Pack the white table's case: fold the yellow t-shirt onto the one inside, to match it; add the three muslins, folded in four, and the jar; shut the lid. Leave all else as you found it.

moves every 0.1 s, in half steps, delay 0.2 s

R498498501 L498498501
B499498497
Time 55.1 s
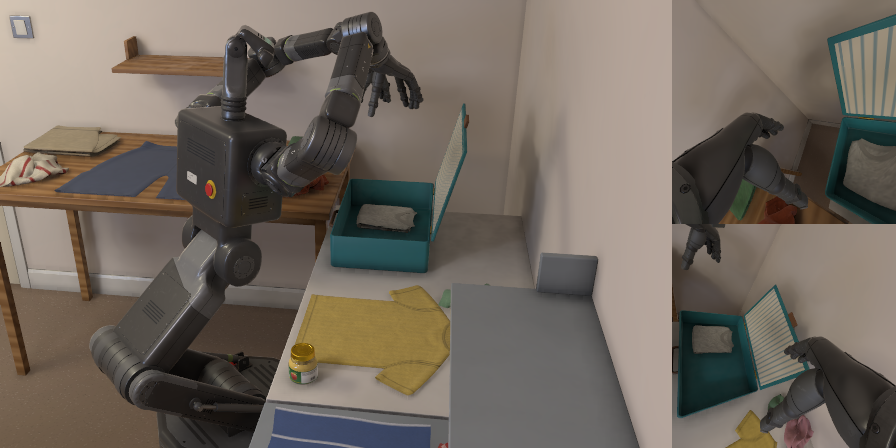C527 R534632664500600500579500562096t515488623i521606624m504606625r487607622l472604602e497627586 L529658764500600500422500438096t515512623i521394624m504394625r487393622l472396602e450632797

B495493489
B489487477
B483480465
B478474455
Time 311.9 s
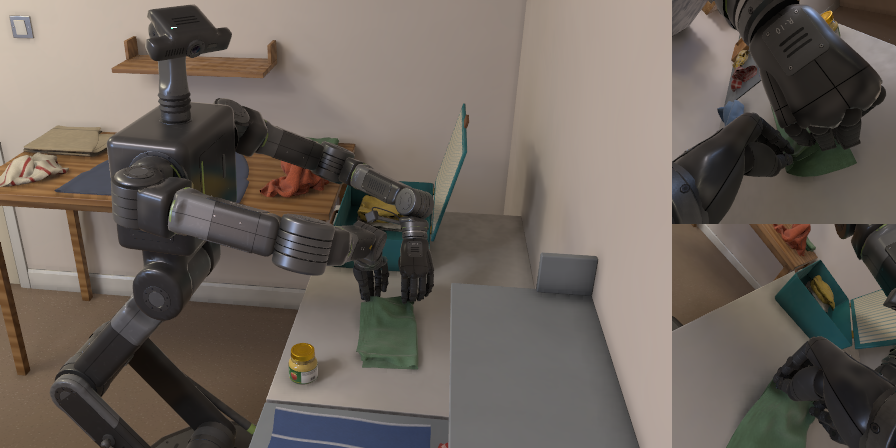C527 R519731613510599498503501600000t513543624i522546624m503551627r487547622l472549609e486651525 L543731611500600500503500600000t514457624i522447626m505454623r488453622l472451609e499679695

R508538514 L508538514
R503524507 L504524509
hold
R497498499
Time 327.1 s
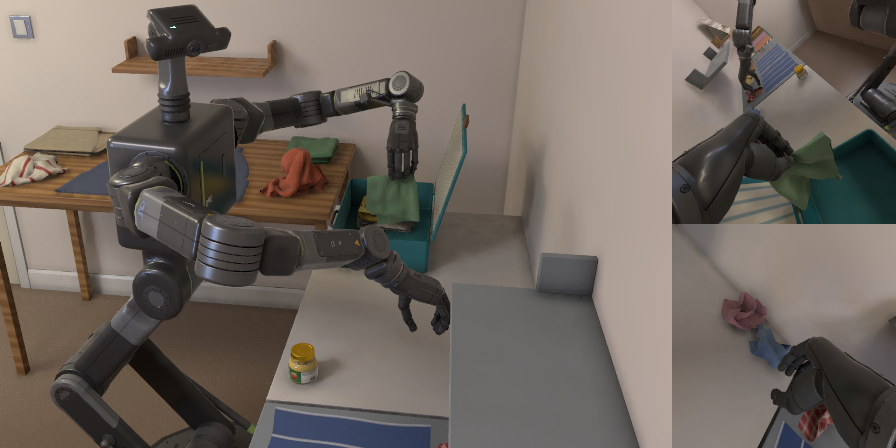C527 R545705543510600501599490508028t515525624i521569625m504569625r487569622l473571609e461634489 L539677670500600500515500599000t516461624i521448626m504450626r488453622l472451609e482652728

R521496504500518494500 L502536527
R512496502500512496500 L500524515
hold
hold
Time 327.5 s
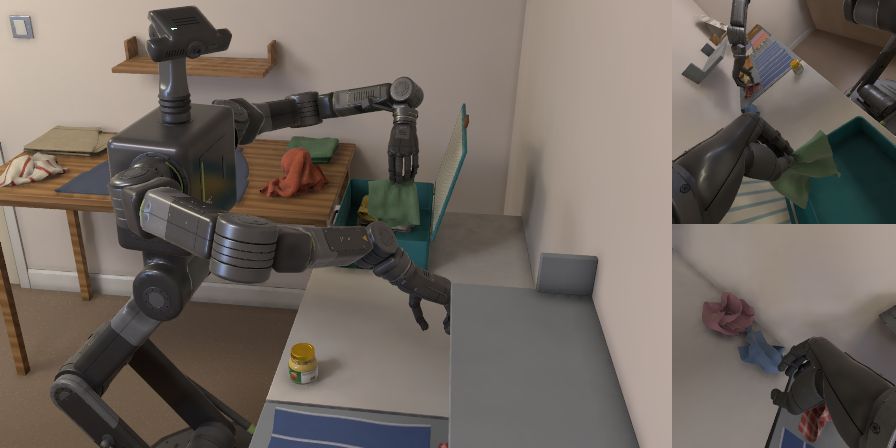C527 R550705544513599499599487495028t515525624i521569625m504569625r487569622l473571609e465636493 L540684677500600500515500599000t516461624i521448626m504450626r488453622l472451609e479653729

hold
hold
hold
R497500497 L497496497
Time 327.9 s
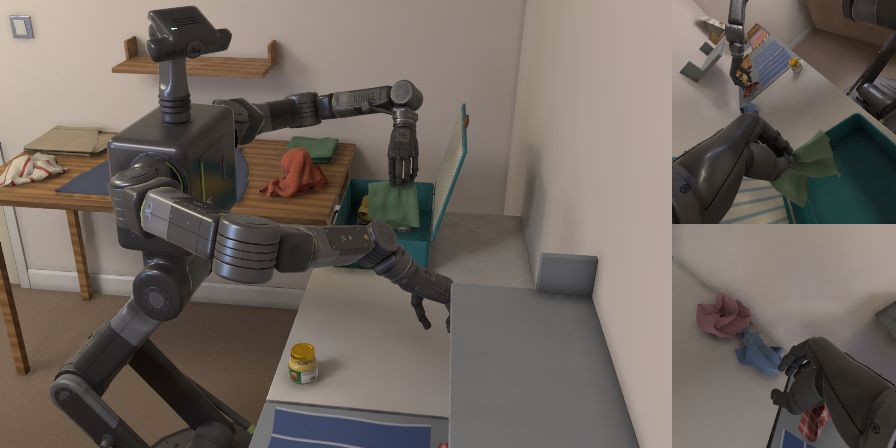C527 R551705544514599499599486493028t515525624i521569625m504569625r487569622l473571609e466636493 L540685678500600500515500599000t516461624i521448626m504450626r488453622l472451609e479653730

L496496495
hold
hold
hold
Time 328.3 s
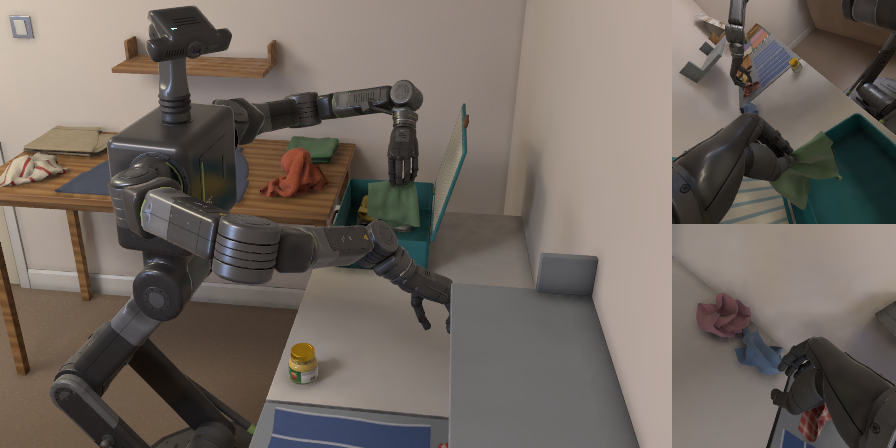C527 R551705544514599499599486493028t515525624i521569625m504569625r487569622l473571609e466636493 L540685677500600500515500599000t516461624i521448626m504450626r488453622l472451609e479653730

hold
hold
hold
hold
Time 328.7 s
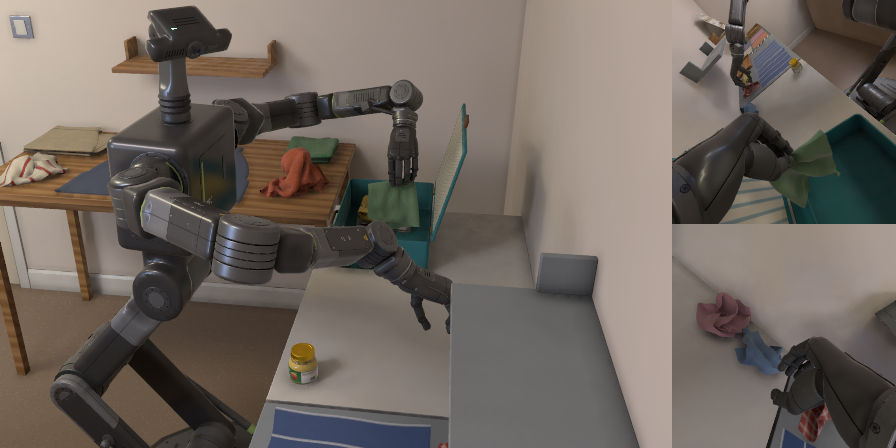C527 R551705544514599499599486493028t515525624i521569625m504569625r487569622l473571609e466636493 L540685677500600500515500599000t516461624i521448626m504450626r488453622l472451609e479653730

hold
hold
hold
hold
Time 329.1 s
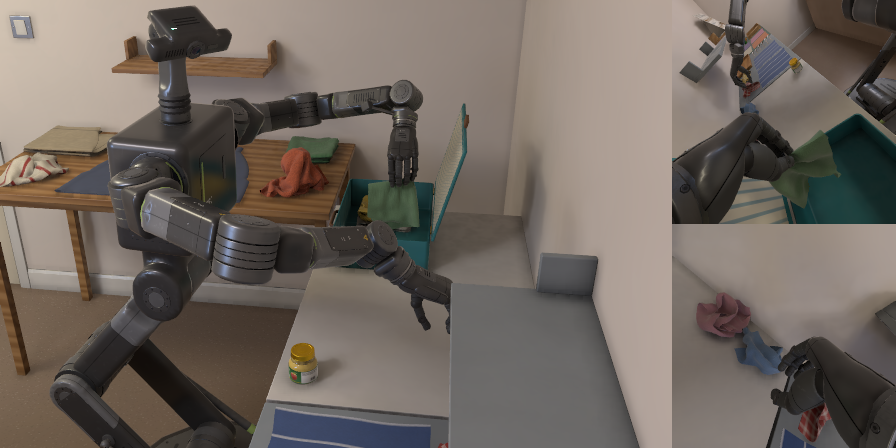C527 R551705544514599499599486493028t515525624i521569625m504569625r487569622l473571609e466636493 L540685677500600500515500599000t516461624i521448626m504450626r488453622l472451609e479653730

hold
hold
hold
hold
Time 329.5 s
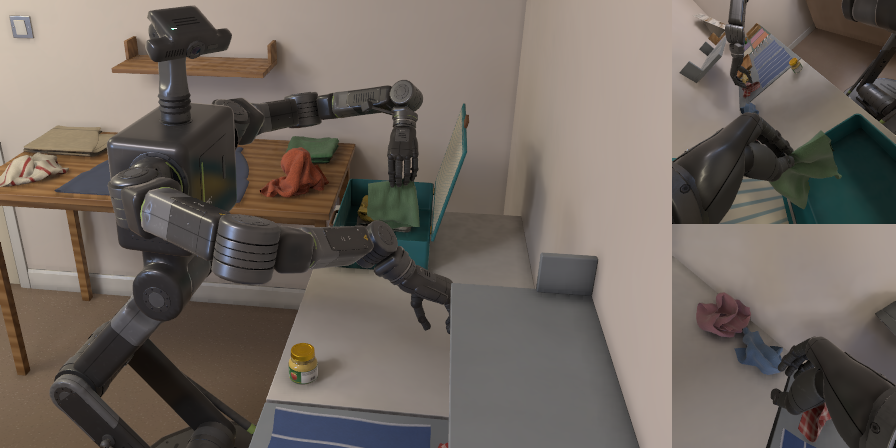C527 R551705544514599499599486493028t515525624i521569625m504569625r487569622l473571609e466636493 L540685677500600500515500599000t516461624i521448626m504450626r488453622l472451609e479653730

hold
hold
hold
hold
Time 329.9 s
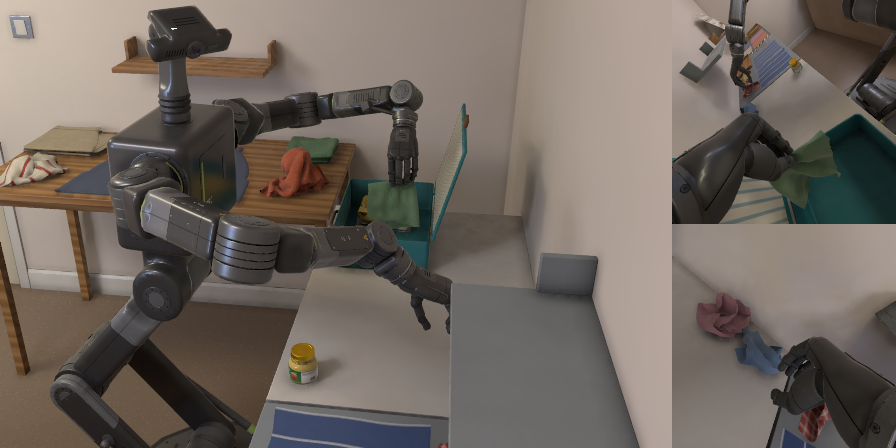C527 R551705544514599499599486493028t515525624i521569625m504569625r487569622l473571609e466636493 L540685677500600500515500599000t516461624i521448626m504450626r488453622l472451609e479653730

hold
hold
hold
hold
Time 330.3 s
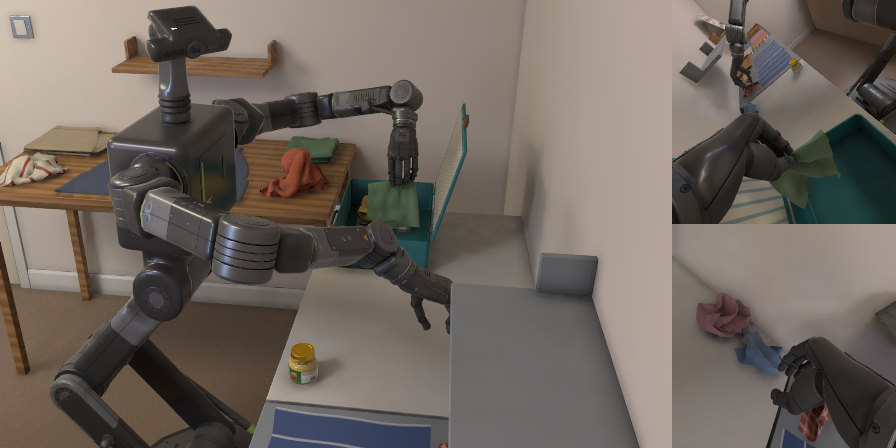C527 R551705544514599499599486493028t515525624i521569625m504569625r487569622l473571609e466636493 L540685677500600500515500599000t516461624i521448626m504450626r488453622l472451609e479653730

hold
hold
L497526493496500500500
L497554486494500500500
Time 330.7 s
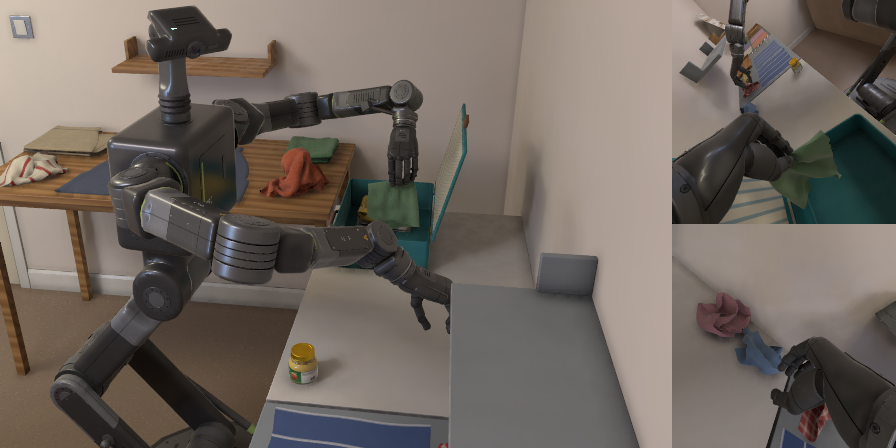C527 R551705544514599499599486493028t515525624i521569625m504569625r487569622l473571609e466636493 L540685677500600500515500599000t516461624i521448626m504450626r488453622l472451609e479653730

L495570487492500501500
L496562489492500501500e492512501
L497554493492500501500e494508500
L498548494492500501500
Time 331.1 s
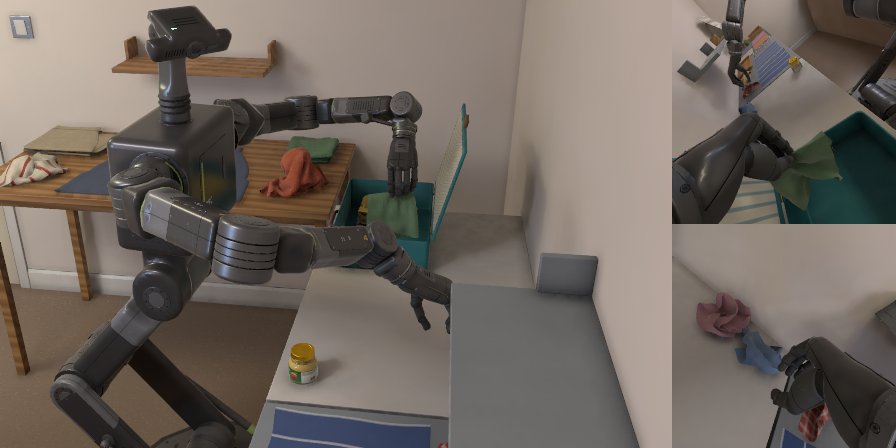C527 R551705544514599499599486493028t515525624i521569625m504569625r487569622l473571609e466636493 L539693675499600497515503599000t516461624i521448626m504450626r488453622l472451609e478656730

L498542501489500500500
L500534504486500502500
R499498498 L499526509482500503500
L499524513480500504500
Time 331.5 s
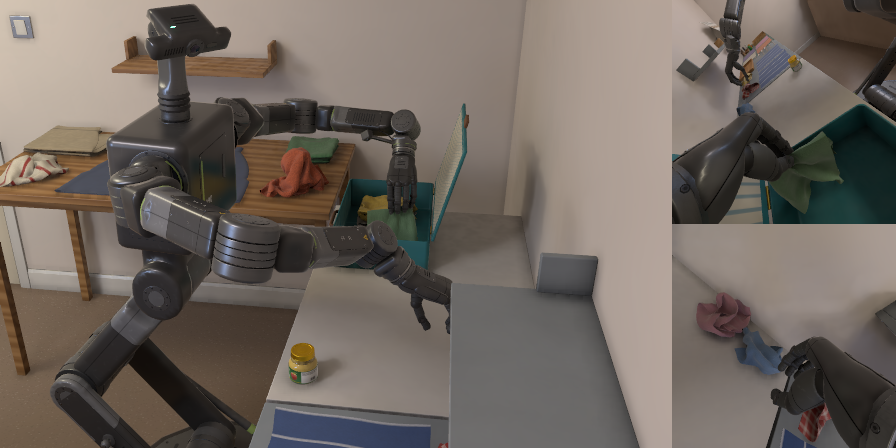C527 R551705544514599499599486493028t515525624i521569625m504569625r487569622l473571609e466636493 L539704674498600491515510598000t516461624i521448626m504450626r488453622l472451609e476658730

L500524517481500501500
L500522517481500501500
L501524519484500502500
L502524521486500502500
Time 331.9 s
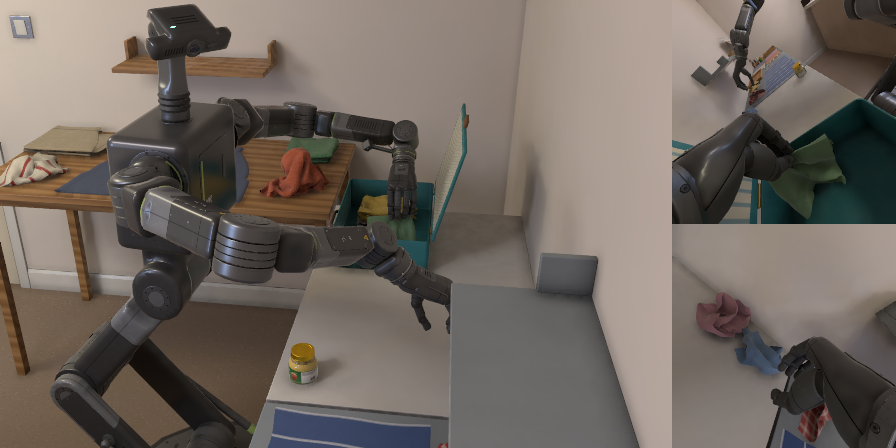C527 R551705544514599499599486493028t515525624i521569625m504569625r487569622l473571609e466636493 L540709677496597478515522596000t516461624i521448626m504450626r488453622l472451609e475660730

L501524523486500502500
L502522525486500502500
L503522529488500503500
L503524529488500503500
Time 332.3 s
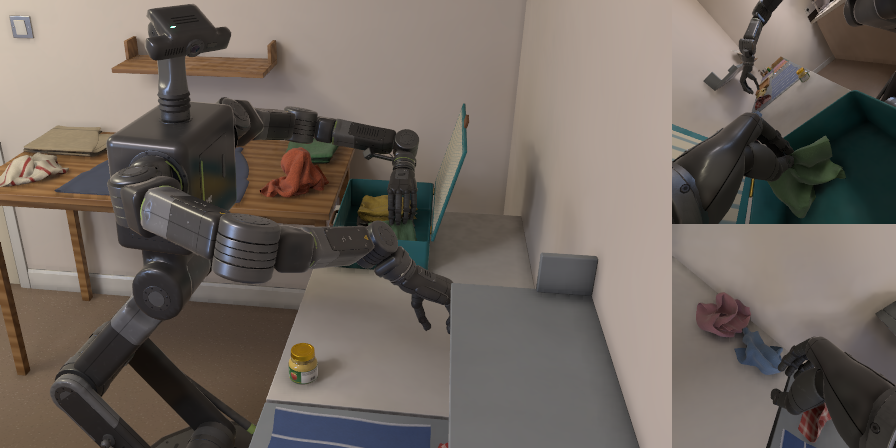C527 R551705544514599499599486493028t515525624i521569625m504569625r487569622l473571609e466636493 L540714681495594467515533593000t516461624i521447626m504450626r488453622l472451609e476664729

L502524527490500502500
L502524527492500501500
L502522527
L502522527
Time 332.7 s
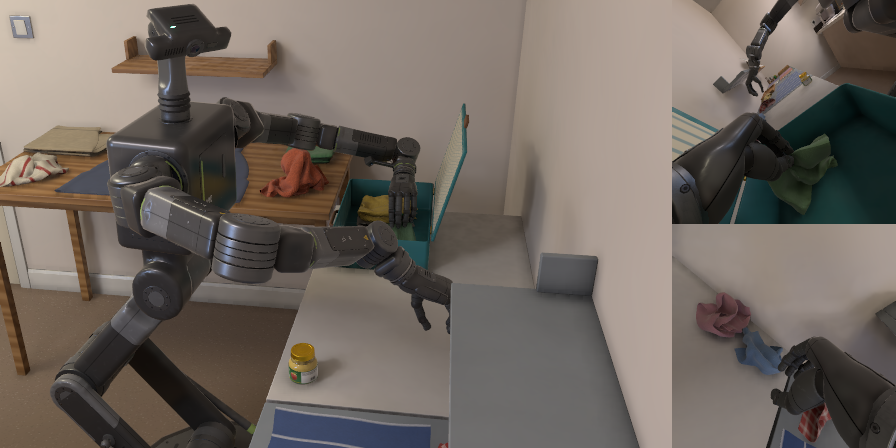C527 R551705544514599499599486493028t515525624i521569625m504569625r487569622l473571609e466636493 L541719686494591459514541590000t516461624i521447626m504450626r488453622l472451609e478668726

L502520525
L502520525
L502520525
L502522527502500499500
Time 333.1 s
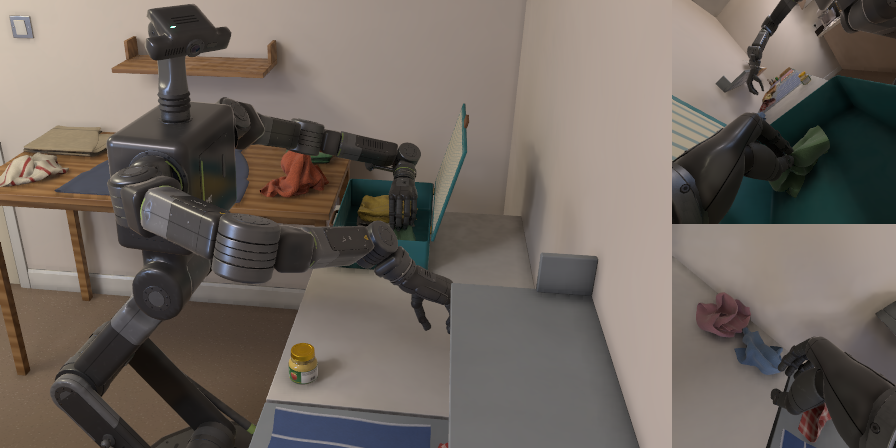C527 R551705544514599499599486493028t515525624i521569625m504569625r487569622l473571609e466636493 L542724692493590457514543589000t516461624i521447626m504450626r488453622l472451609e480671723

L502522525506500500500
L503520525510500498500
L501522523512500497500
L503522523512500497500
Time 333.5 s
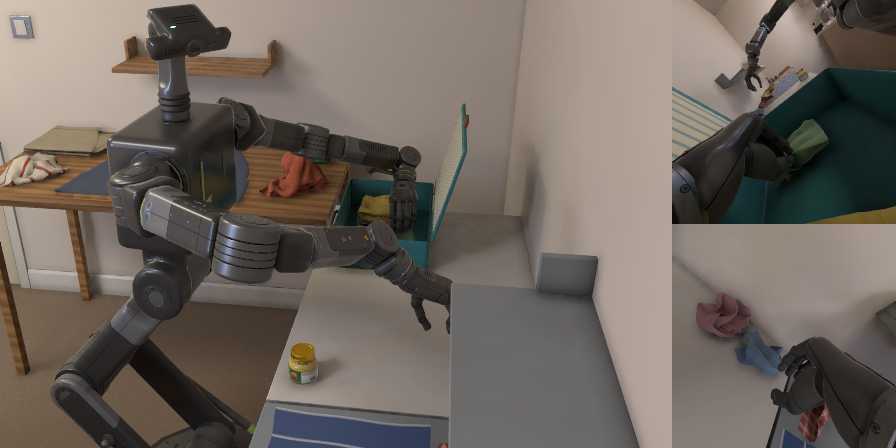C527 R551705544514599499599486493028t515525624i521569625m504569625r487569622l473571609e466636493 L543729697494591458514542590000t516461624i521447626m504450626r488453622l472451609e484672719

L503522523514500498500
L502520521514500498500
L500512515
hold
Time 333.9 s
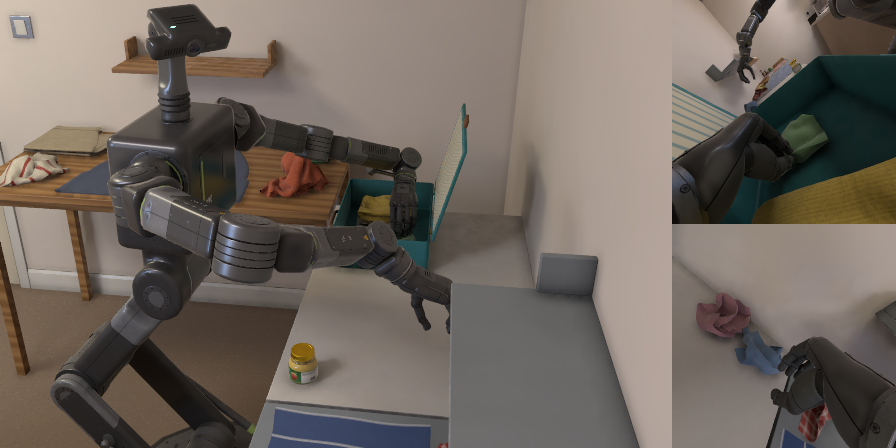C527 R551705544514599499599486493028t515525624i521569625m504569625r487569622l473571609e466636493 L544734702495594466514535593000t516461624i521447626m504450626r488453622l472451609e487672716

hold
hold
L498496501502500499500t505462479
L499496507504500499500t503473487i498515493m500505496r499494500l499495501
L499494509506500498500t500496497i500498498m499491499r499487500l499486501
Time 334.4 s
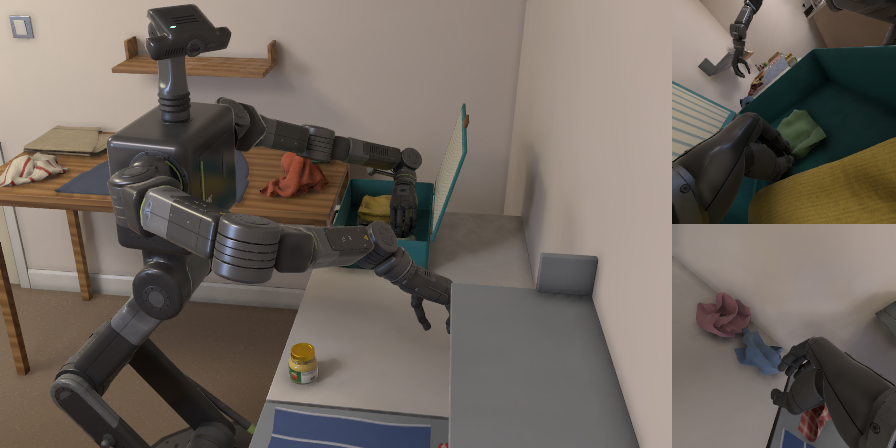C527 R551705544514599499599486493028t515525624i521569625m504569625r487569622l473571609e466636493 L544736704495595469514531594000t516461624i521447626m504450626r488453622l472451609e487672716

L499494509506500500500t500512500i501486499m500484499r499480500l500481500
L499494509506500500500t500517501i503483500r500484500l501486499
L499494509t500516502i501487500m500489501r501491500l501494499
L500494511506500498500t500507501i500496500l501496499
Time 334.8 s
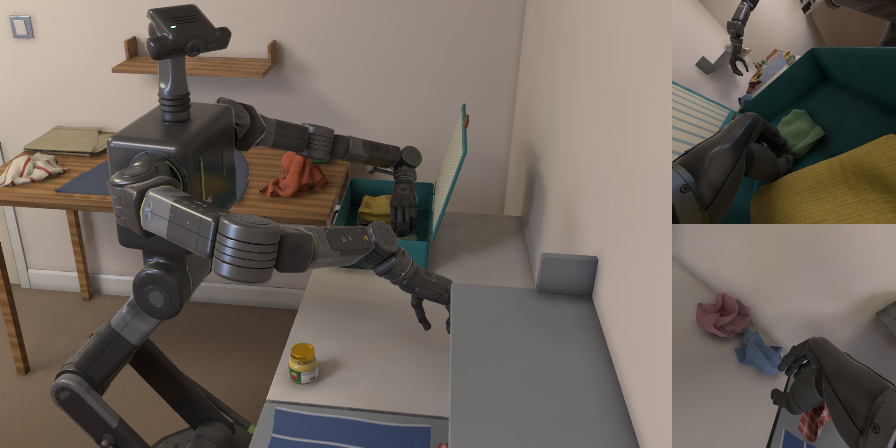C527 R551705544514599499599486493028t515525624i521569625m504569625r487569622l473571609e466636493 L544736706496596472515528595003t515461623i520443625m504442625r486440622l471438610e487672717

L499494509t500501500i500501500m500498500
L500494504504500499500
hold
hold
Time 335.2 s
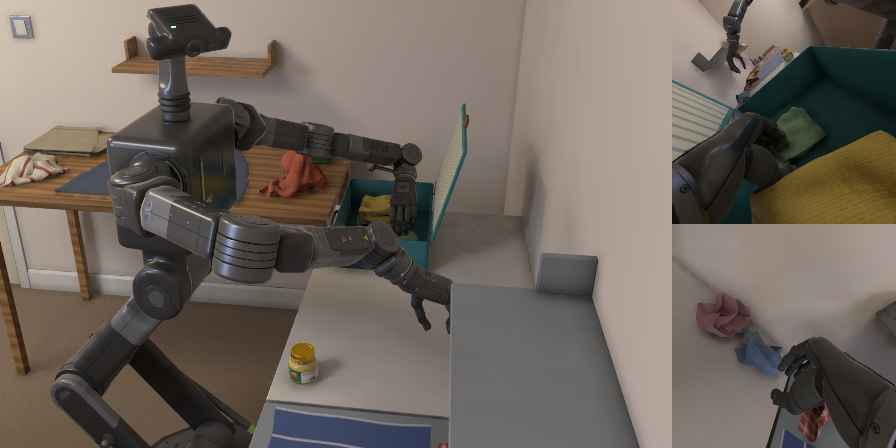C527 R551705544514599499599486493028t515525624i521569625m504569625r487569622l473571609e466636493 L545735708496597475515525596029t515476625i521431625m504432625r487432622l472430609e487671717

L497498499
hold
hold
hold
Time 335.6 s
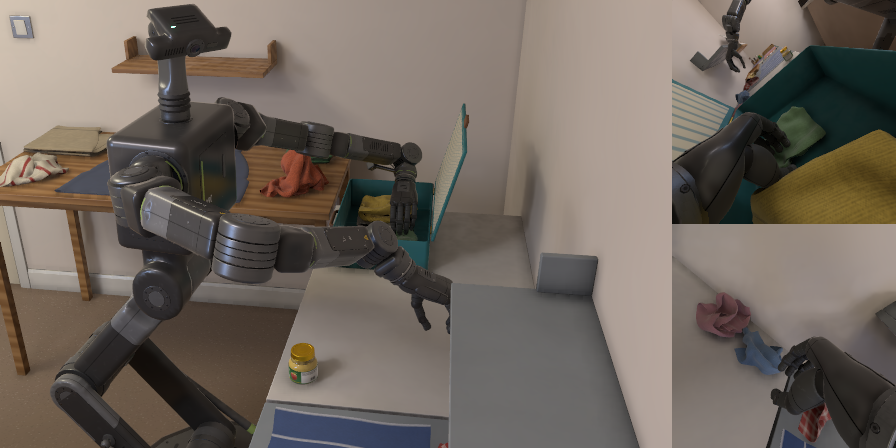C527 R551705544514599499599486493028t515525624i521569625m504569625r487569622l473571609e466636493 L545735709497597476515524596028t515475624i521431626m504432625r487432622l473429609e487670717

L497480499508500499500
L497462499514500498500e473470541
L497444499518498497500
L494436491516494498500
L493420477516488498500
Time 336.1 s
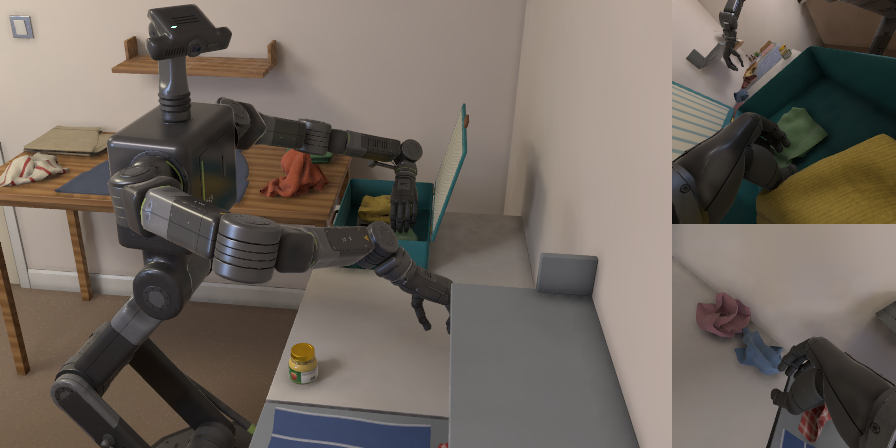C527 R551705544514599499599486493028t515525624i521569625m504569625r487569622l473571609e466636493 L545732709497598481515519597028t515475624i521432626m504432625r487432622l473429609e484668721

L489408463516482498500
L488404449514480498500
L486414439513480499500
L487438430509478501500
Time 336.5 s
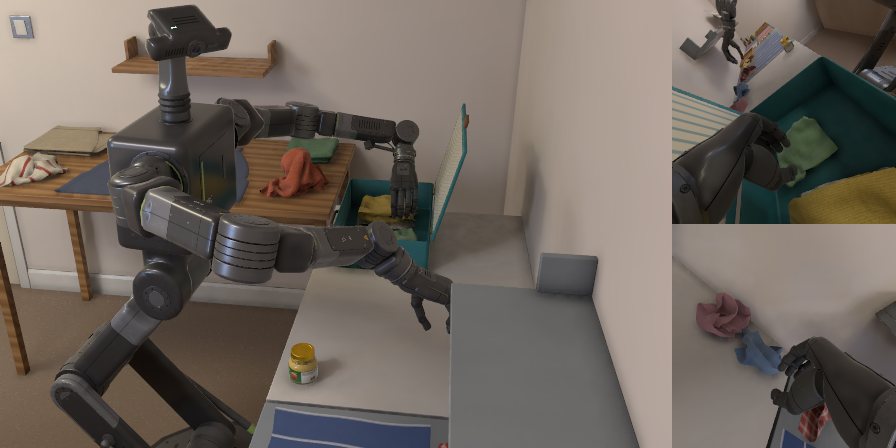C527 R551705544514599499599486493028t515525624i521569625m504569625r487569622l473571609e466636493 L544718706499600492508508599028t515475624i521432626m504432625r487432622l473429609e475659730

L488460427506476500500
L487476419502474499500
L486482411500472500500
L486484402498472501500
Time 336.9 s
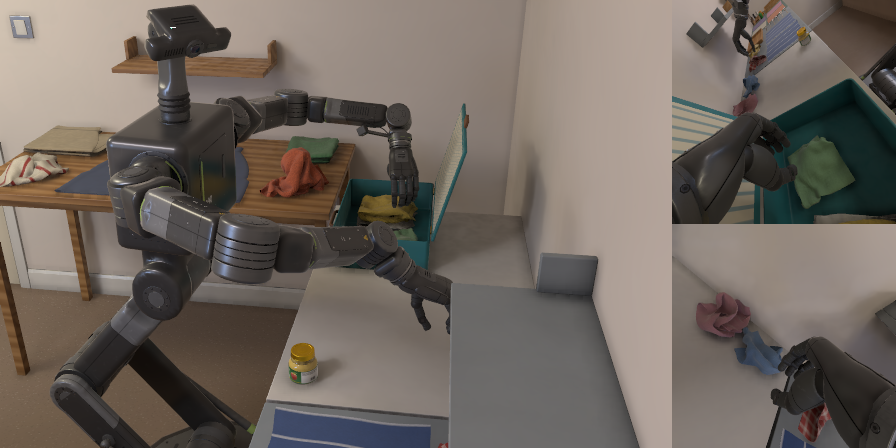C527 R551705544514599499599486493028t515525624i521569625m504569625r487569622l473571609e466636493 L542705694500600500493500600028t515475624i521432626m504432625r487432622l473429609e470652735

L486484396500472500500
L487486393500472500500
L490490394499472498500e524510486
L492492400497472499500e526512485
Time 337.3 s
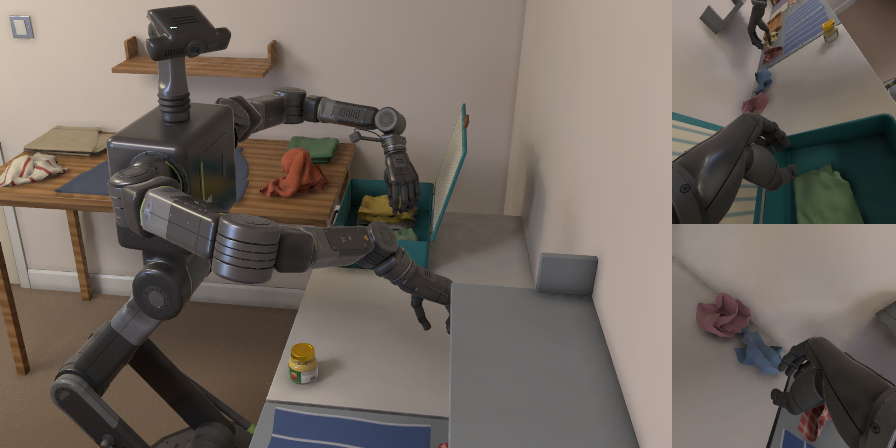C527 R551705544514599499599486493028t515525624i521569625m504569625r487569622l473571609e466636493 L540702675500600501475499597028t515475624i521432626m504432625r487432622l473429609e469652735

R497498499 L495494407497470499500
L501496411496468500500
L510500412495466498500
L523500413494464496500
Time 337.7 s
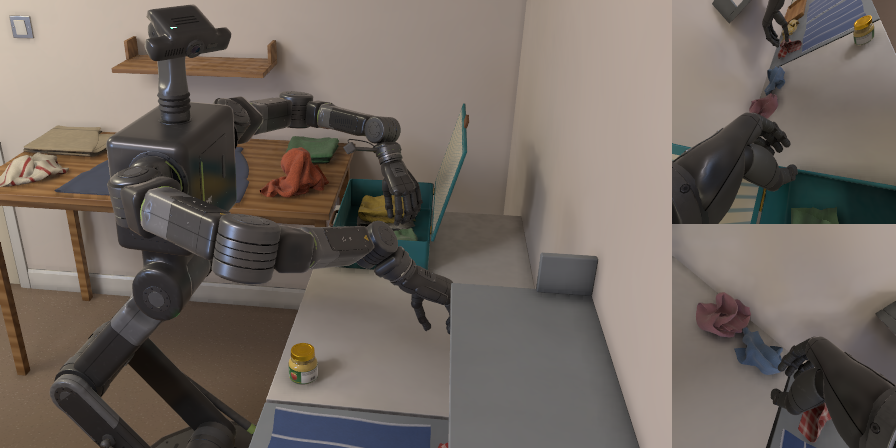C527 R551705544514599499599486493028t515525624i521569625m504569625r487569622l473571609e466636493 L539701656500600500457500590028t515475624i521432626m504432625r487432622l473429609e474654732

L532500414493464494500
L541500419493464494500
L547502429496464495500
L551504440496466495500
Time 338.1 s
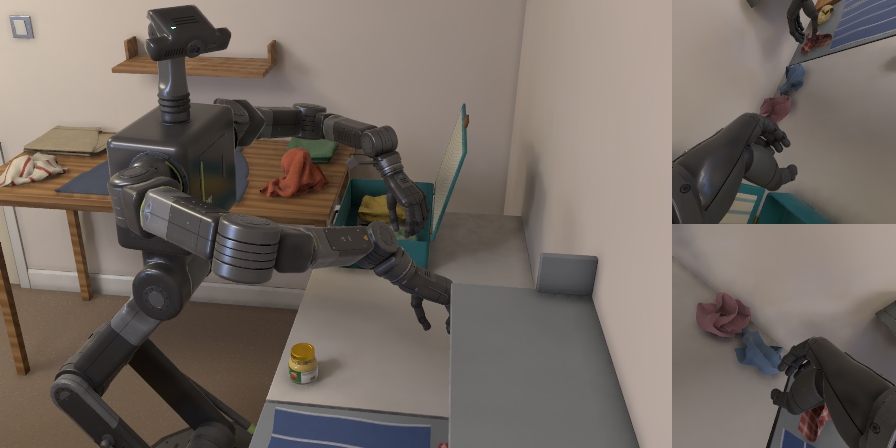C527 R551705544514599499599486493028t515525624i521569625m504569625r487569622l473571609e466636493 L543702639503600497437504578028t515475624i521432626m504432625r487432622l473429609e484661724

L556504452495466493500
L561506458495468493500
L567506462497468493500
L573508468498470494500e536514440
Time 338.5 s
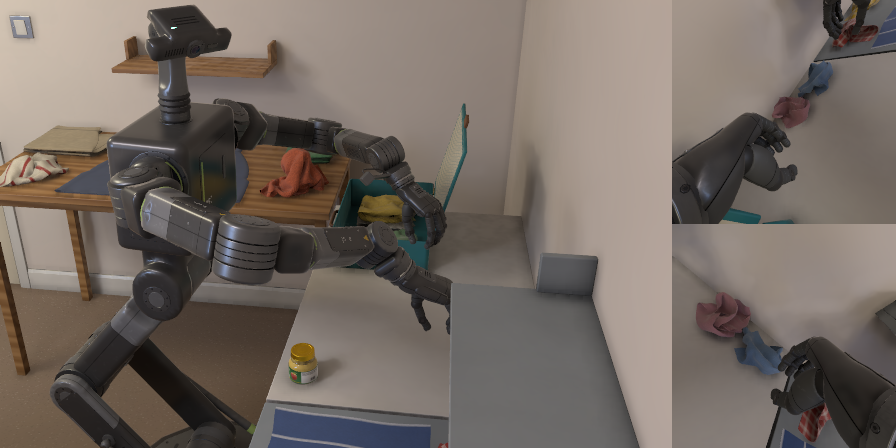C527 R551705544514599499599486493028t515525624i521569625m504569625r487569622l473571609e466636493 L553703626507600495421509561028t515475624i521432626m504432625r487432622l473429609e493667712

L574508474498472494500
L550506486499482496500
hold
L501496502
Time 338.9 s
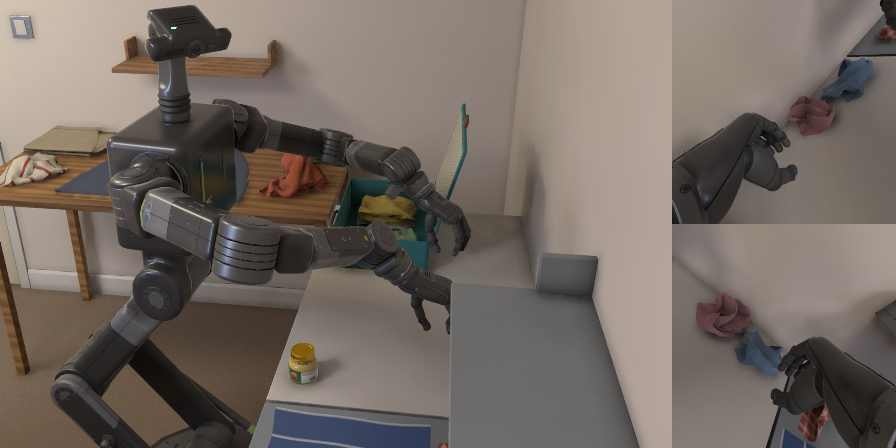C527 R551705544514599499599486493028t515525624i521569625m504569625r487569622l473571609e466636493 L568705620511599494411513543028t515475624i521432626m504432625r487432622l473429609e500671701

L496496501499500498500
hold
hold
R498504501e499524496 L500504500e499514496
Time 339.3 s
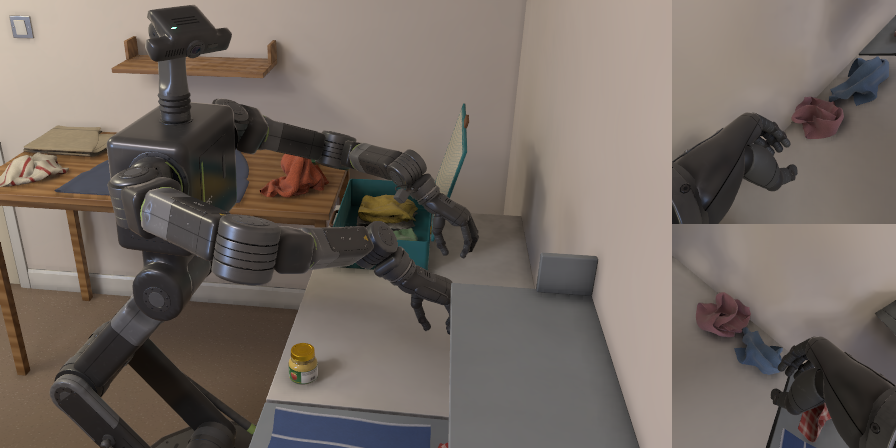C527 R551705544514599499599486493028t515525624i521569625m504569625r487569622l473571609e466636493 L570705619512599494409514540028t515475624i521432626m504432625r487432622l473429609e501671699

R498518501e493576488 L500518500e496544489
R498538501501500502500e488626486 L498538501e493576483
R499554498e487650490 L497554499e493592481
R499558498e488648496 L497558499e493594481
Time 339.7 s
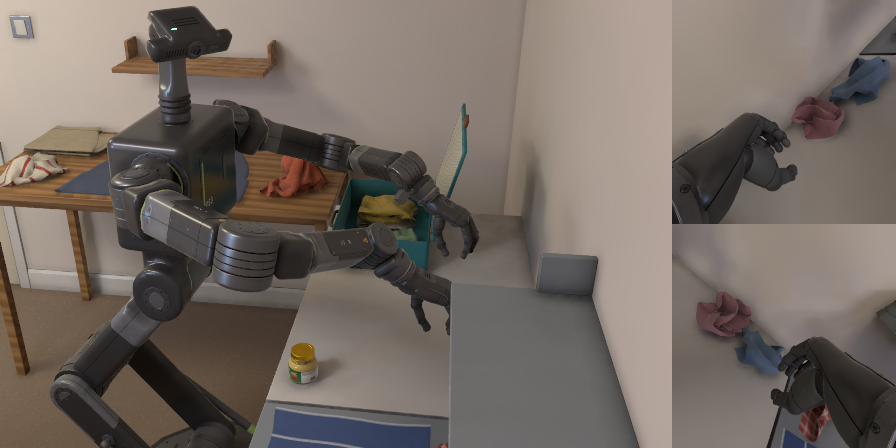C527 R551706544514599499599486493028t515525624i521569625m504569625r487569622l473571609e465641492 L571706619513599494410514540028t515475624i521432626m504432625r487432622l473429609e501675698

R497552499e491630499 L497552499500500500500e496584484
R498542501e493618503 L498544501e498578486
R498532501e497612508 L499534503e500574485
R498522501499500498500e498608512 L498522501e504568483
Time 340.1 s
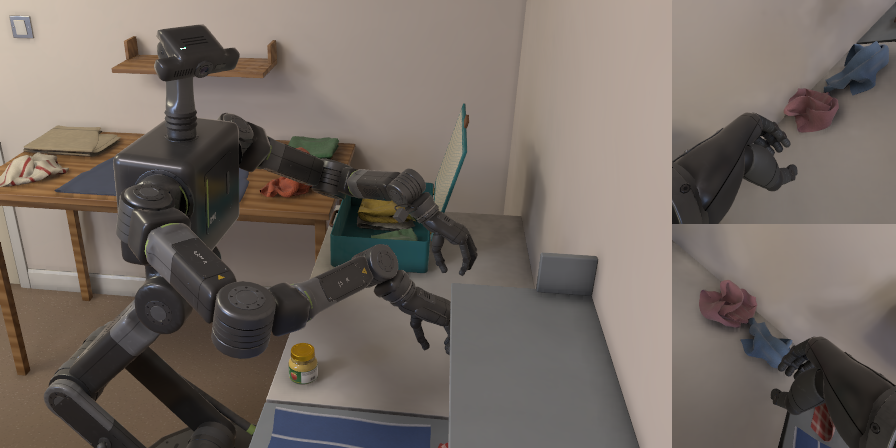C527 R551718544513599499599487493028t515525624i521569625m504569625r487569622l473571609e463669491 L571718619512599494409513540028t515475624i521432626m504432625r487432622l473429609e499692695

R498506501e497576514 L497504499e502544484
Re497536510 L498494501e500518489
R500512504e503488497 L502502506
R499514503501500502500e504482494
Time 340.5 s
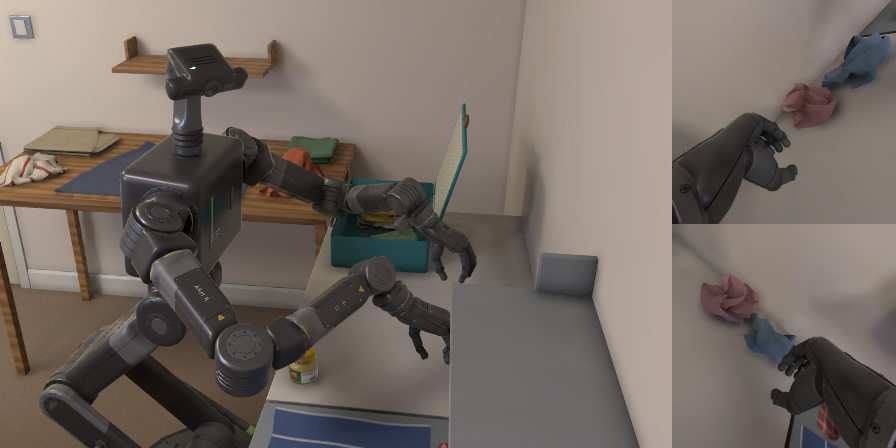C527 R551721543514599499599486493028t515525624i521569625m504569625r487569622l473571609e462688492 L570722619512599494409514540028t515475624i521432626m504432625r487432622l473429609e499703693

L499500503
hold
hold
Le505490507
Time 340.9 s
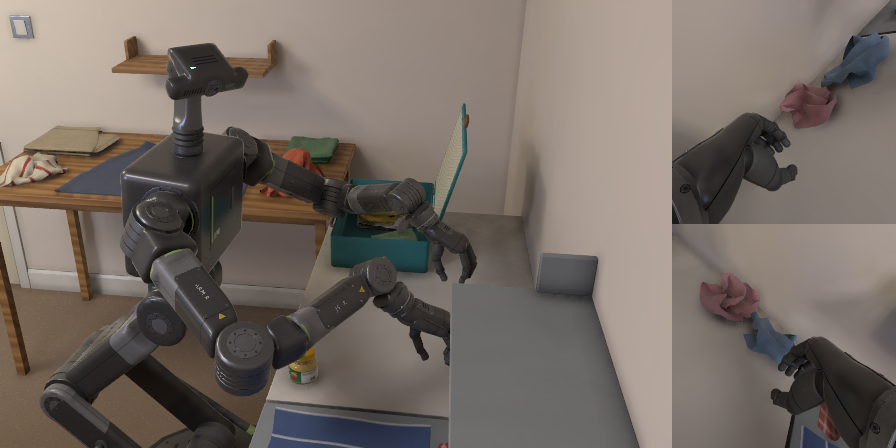C527 R551723544513599499599487493028t515525624i521569625m504569625r487569622l473571609e462687492 L571723619512599494409514540028t515475624i521432626m504432625r487432622l473429609e499703693

Le512470519
Le518450529
Le519438531
Le518436527
